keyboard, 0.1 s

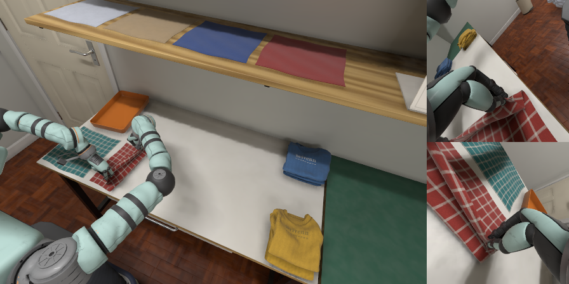R -310 791 673, 17 98 7, -91 13 40, 0, tips 13 32 105, 18 40 105, 3 40 106. L -400 774 494, 0 100 0, -92 0 38, 0, tips 10 -36 103, 18 -41 105, 3 -42 106. Base. Camera 1641, 4 74 67, 100 -5 0

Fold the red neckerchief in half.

R> a3 f2 w1 L> a4 f3 w2
